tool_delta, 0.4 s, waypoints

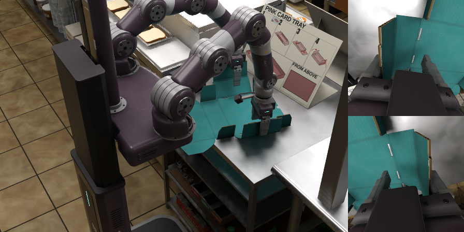R 270 1214 1390, -2 100 6, 21 6 -98, 77. L 202 1213 1693, 2 100 -6, 20 -6 -98, 76. Base. Camera 1287, -3 64 77, 100 4 0

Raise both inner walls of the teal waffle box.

R500467472511500500483 L500535472489499500483 B500500500
